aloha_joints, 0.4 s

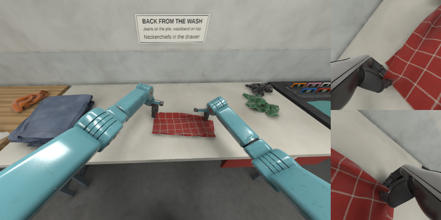R joints 52 19 -35 69 11 -72 45, 655 -253 832, 1 0 -100, 94 -34 1, 5, tips 16 41 120, 21 58 122, 5 64 123. L joints 77 -9 -41 19 32 -62 9, 665 70 846, -24 5 -97, -95 22 24, 0, tips 16 -46 122, 23 -53 126, 3 -45 123. Torso joints 296. Base. Head 0 42. Camera 156 0 1358, 74 0 -67, 0 -100 0
[1.343, -0.149, -0.708, 0.325, 0.553, -1.076, 0.149, 0.00, 0.016, -0.046, 0.122, 0.023, -0.053, 0.126, 0.003, -0.045, 0.123, 0.909, 0.340, -0.618, 1.205, 0.196, -1.254, 0.791, 0.06, 0.016, 0.041, 0.120, 0.021, 0.058, 0.122, 0.005, 0.064, 0.123, 0.296, 0.000, 0.000, 0.000, 0.000, 0.736]

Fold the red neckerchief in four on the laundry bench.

[1.355, -0.159, -0.705, 0.293, 0.557, -1.063, 0.138, 0.00, 0.019, -0.069, 0.110, 0.019, -0.033, 0.116, 0.005, -0.041, 0.120, 0.890, 0.345, -0.619, 1.230, 0.193, -1.266, 0.799, 0.07, 0.016, 0.040, 0.121, 0.021, 0.057, 0.124, 0.005, 0.061, 0.124, 0.295, 0.000, 0.000, 0.000, 0.000, 0.738]
